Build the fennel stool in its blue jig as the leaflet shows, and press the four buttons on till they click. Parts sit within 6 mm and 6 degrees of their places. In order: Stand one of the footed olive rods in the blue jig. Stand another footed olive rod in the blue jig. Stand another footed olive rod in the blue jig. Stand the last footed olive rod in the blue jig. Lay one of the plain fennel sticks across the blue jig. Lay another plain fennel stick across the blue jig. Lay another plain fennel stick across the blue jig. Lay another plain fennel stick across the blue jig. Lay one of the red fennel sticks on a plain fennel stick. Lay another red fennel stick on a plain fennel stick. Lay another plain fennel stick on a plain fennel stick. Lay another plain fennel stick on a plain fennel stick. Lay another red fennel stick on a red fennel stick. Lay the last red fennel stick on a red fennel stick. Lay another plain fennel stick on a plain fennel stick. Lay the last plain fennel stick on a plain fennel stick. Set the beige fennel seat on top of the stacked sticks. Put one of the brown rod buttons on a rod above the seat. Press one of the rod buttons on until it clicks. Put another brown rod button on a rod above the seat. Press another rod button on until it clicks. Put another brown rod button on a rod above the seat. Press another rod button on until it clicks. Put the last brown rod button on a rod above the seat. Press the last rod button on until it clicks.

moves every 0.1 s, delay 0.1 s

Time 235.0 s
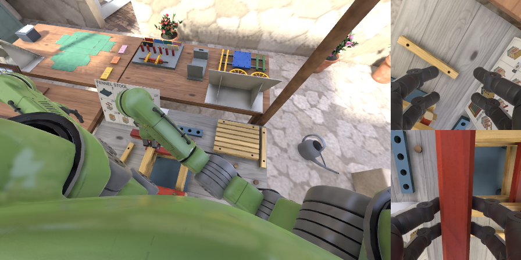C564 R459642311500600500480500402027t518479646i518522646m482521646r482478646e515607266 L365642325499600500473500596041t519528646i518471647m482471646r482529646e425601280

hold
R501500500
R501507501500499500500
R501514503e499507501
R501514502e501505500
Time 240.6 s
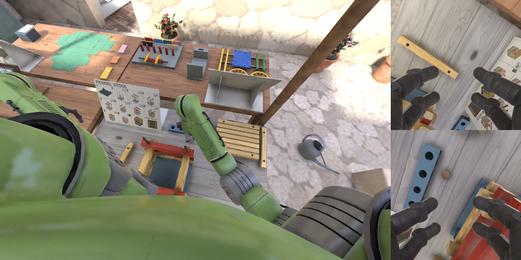C564 R495666329497600506530507405041t518471646i518529646m482529647r482472646e537620261 L365641325499600500473500596041t519528646i518471647m482471646r482529646e425600280

R553523497503475501500
R552524494503475501500
R552525493503475501500
R552524493503475501500
R553523493502476502500
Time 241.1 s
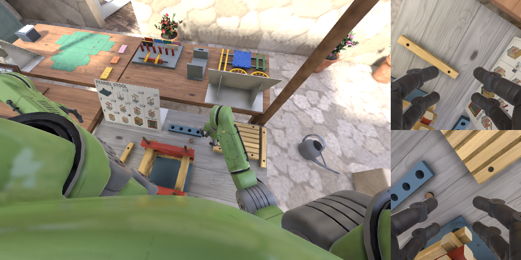C564 R522678327491599509569512429041t518471646i518529646m482529647r482472646e548625248 L365641325499600500473500596041t519528646i518471647m482471646r482529646e424600280

R554521493502477502500
R554520494502478502500
R554518495502480501500
R555516496501481501500
R557514497501484501500
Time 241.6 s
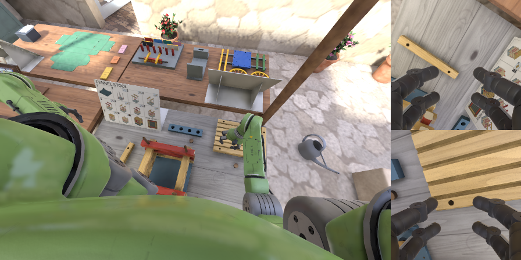C564 R550689325483598507591518462041t518471646i518529646m482529647r482472646e552626244 L365641325499600500473500596041t519528646i518471647m482471646r482529646e424601280

R557512498501488501500
R557510498500493500500
R557508498
R558506499
R558506500
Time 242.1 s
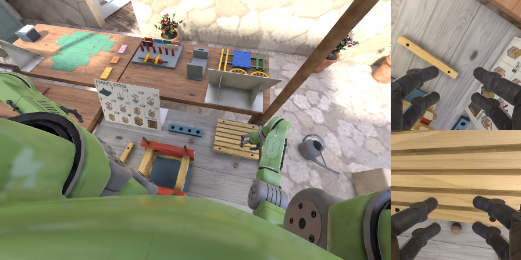C564 R579695324479598504596521480041t518471646i518529646m482529647r482472646e558626252 L365641325499600500473500596041t519528646i518471647m482471646r482529646e424600280

R557506501e526491521
R555507501
R544507500
R531507500
R516504500
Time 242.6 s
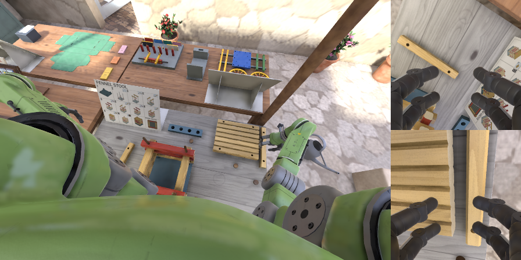C564 R607700324479598504596521480041t518471646i518529646m482529647r482472646e572623263 L365642325499600500473500596041t519528646i518471647m482471646r482529646e424601280

hold
R500499499
hold
hold
hold
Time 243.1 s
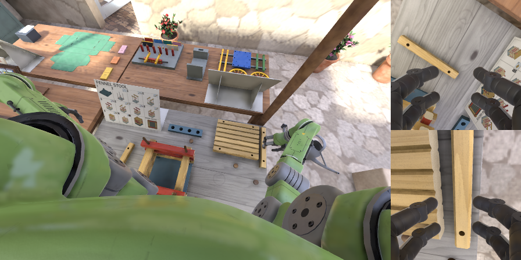C564 R611701324480598504596520479041t518471646i518529646m482529647r482472646e574622264 L365642325499600500473500596041t519528646i518471647m482471646r482529646e424601280

R500500500
R499501500 L501499499
hold
hold
hold
R511504499500500498500t500494500i500507500m500506500r500493500
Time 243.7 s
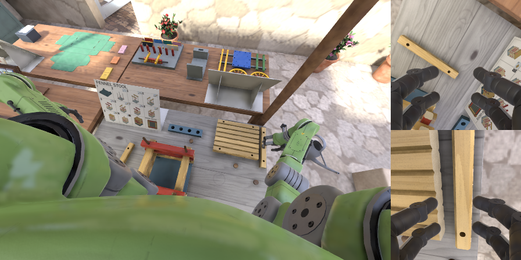C564 R611701324481598504596520479041t518471646i518529646m482529647r482472646e574623264 L365642325499600500473500596041t519528646i518471647m482471646r482529646e424601280

R521509499500500496500t500488500i500512500m500512500r500487500
R523515503499500494500t500484500i500517500m500517500r500483500
R520519507498500492500t500483500i500518500m500518500r500482500
R511519508499500492500t500482500i500519500m500518500r500482500
R502517506500500494500m500513500r500487500
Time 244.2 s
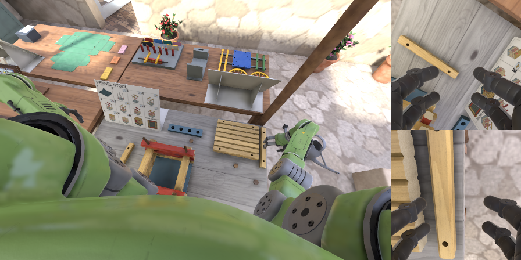C564 R619707326488599502597512479075t518454646i518545647m482545647r482455646e578623269 L365642325499600500473500596041t519528646i518471647m482471646r482529646e424601280

R498510503
hold
hold
hold
hold
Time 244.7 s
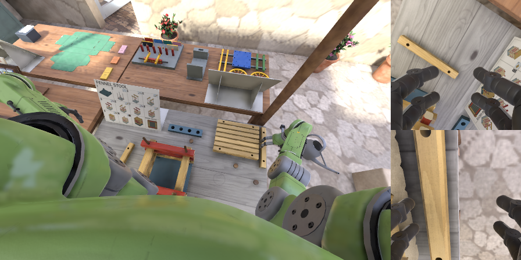C564 R620712328493600502598507479100t518442646i518558647m482558647r482442646e578624270 L365642325499600500473500596041t519528646i518471647m482471646r482529646e424601280

hold
hold
R500501499
R500508499
R500515499
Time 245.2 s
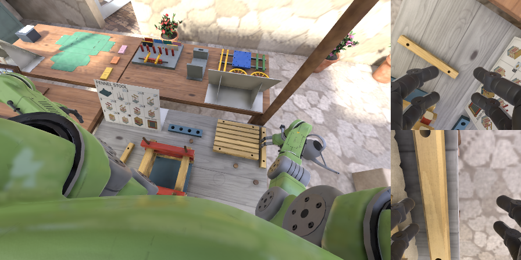C564 R620713328493600502598507479100t518442646i518558647m482558647r482442646e578624270 L365642325499600500473500596041t519528646i518471647m482471646r482529646e424601280

R500518499
R500517499
R501510499
R501503499
R507499498
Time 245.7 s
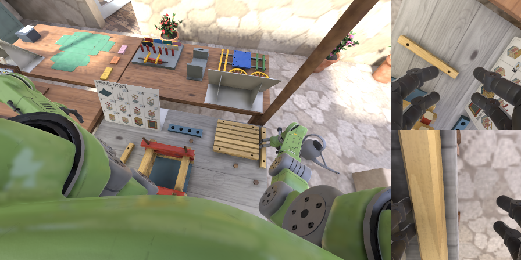C564 R620720327493600502598507479100t518442646i518558647m482558647r482442646e580624272 L365642325499600500473500596041t519528646i518471647m482471646r482529646e424601280

R511499496
R507499497
R500498499
R498490500
R499481499
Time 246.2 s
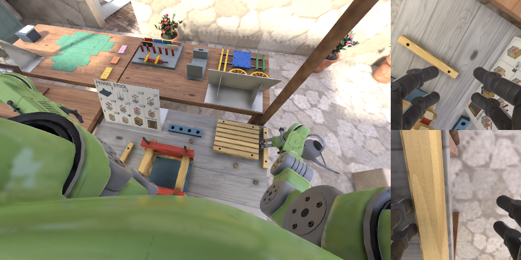C564 R622720327493600502598507479100t518442646i518558647m482558647r482442646e581624273 L365642325499600500473500596041t519528646i518471647m482471646r482529646e424601280

R499477499
R499481499
R500489500
R501496499
hold
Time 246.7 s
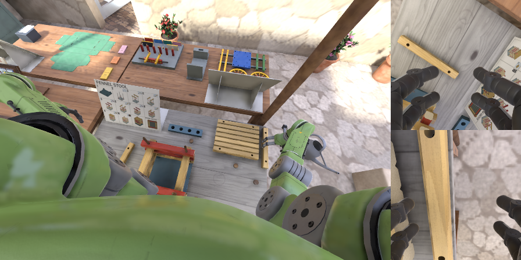C564 R622711327494600502598507479100t518442646i518558647m482558647r482442646e579623270 L365642325499600500473499596041t519528646i518471647m482471646r482529646e424601280

hold
hold
hold
hold
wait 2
R493486493501500504500t500508501i500494500m500495500r500506500
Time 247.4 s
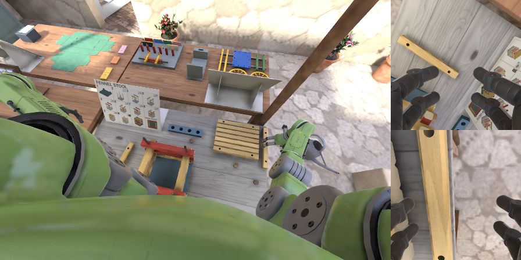C564 R622711327493600502598507479100t518442646i518558647m482558647r482442646e579623270 L365642325499600500473500596041t519528646i518471647m482471646r482529646e424601280

R485474488501500507500t500514501i500489500m500490500r500512500
R480473488502500508500i500488500m500489500r500513500
R479479491501500508500i500488500m500489500r500513500
R487488495i500488500m500489500r500513500
R496495499500500502500t500502500i500488500m500488500r500512500
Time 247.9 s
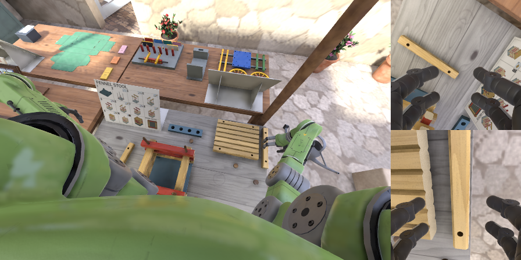C564 R614701323483598504596518480072t518455647i518544647m482545647r482457646e575623264 L365642325499600500473499596041t519528646i518471647m482471646r482529646e424601280

Rt500505500i500488500m500488500r500512500
R501500499500500501500t500508500i500495500m500489500r500505500
Rt500511500i500495500m500495500r500505500
Rt500504500i500499500r500501500
R499499499t500509498i500483497m500485496r500516497
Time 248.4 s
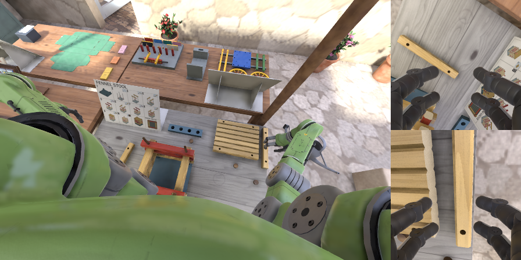C564 R613701323482598504596519480050t518465647i518532647m482531647r482469646e575623264 L365642325499600500473500596041t519528646i518471647m482471646r482529646e424601280

Rt500501500i500499500m500499500r500501500
Rt500502500i500498500m500498500r500501500
R501507499t500502500i500506501m500506501r500494501
R501520500t500503500
R501532500
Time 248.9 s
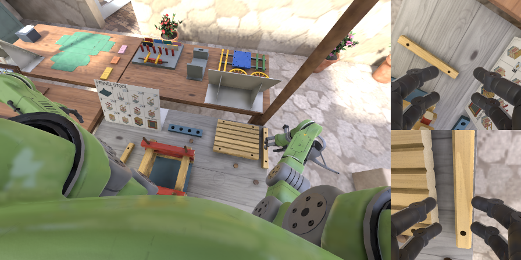C564 R613703323482598504596519479042t518470646i518528646m482528646r482473646e575623264 L365642325499600500473500596041t519528646i518471647m482471646r482529646e424601280

R501539500i500501500
R501536499500500500500
R500527499
R500514499
R500506498
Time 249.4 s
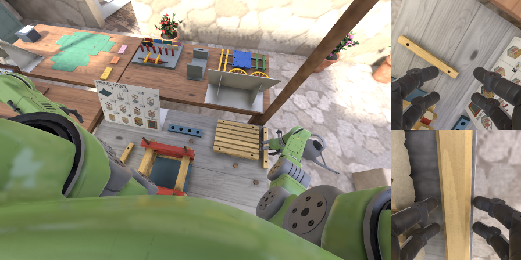C564 R613719323481598503596520479042t518471647i518529646m482529646r482471646e579625268 L365642325499600500473500596041t519528646i518471647m482471646r482529646e424601280

hold
R500499499
Rt500501500
Rt500505500i500495500m500496500r500504500
hold
